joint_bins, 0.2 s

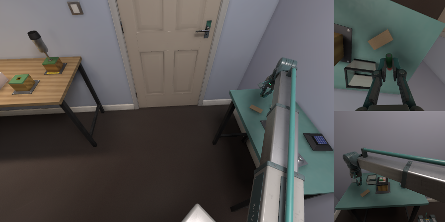R joints -19 91 239 216 1 -85 39, 934 308 123, 8 5 -100, 35 94 7, 12. Torso joints 650. Base. Camera 8 225 834, 43 45 -78, 72 -69 0

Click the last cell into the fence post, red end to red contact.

130 130 127 127 126 121 154 0 128 128 128 128
